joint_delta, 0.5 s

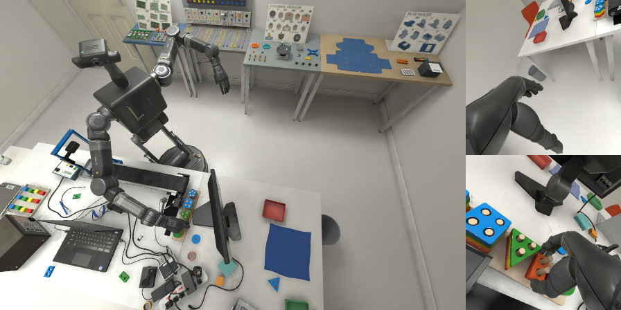R joints 47 43 -49 62 72 -46 -20, 589 -348 35, -1 0 -100, 91 40 -1, 47, tips 15 16 124, 24 78 126, 7 78 125, -10 43 56, -22 41 51. L joints 76 125 -74 122 118 -55 -33, 246 472 300, 1 0 -100, -91 42 -1, 96, tips 15 12 123, 21 -106 124, 4 -106 125, -13 -107 122, -28 -104 102. Torso joints 311. Base. Camera 945 -242 1163, -31 35 -88, 79 61 -3

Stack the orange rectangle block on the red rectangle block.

R501499500499500500499507t500496500i500504500m500504500r500500500l500500500 B500500500
